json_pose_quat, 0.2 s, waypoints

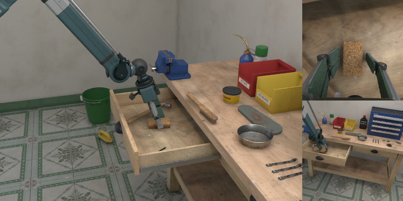R 712 716 35, 26 17 -95, 54 -84 0, 86. Camera 1467 -664 931, -45 77 -45, 87 50 -1
{"arm": {"position": [0.712, 0.716, 0.035], "rotation": [0.043, -0.948, -0.279, -0.150], "gripper": 0.086}}

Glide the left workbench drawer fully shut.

{}
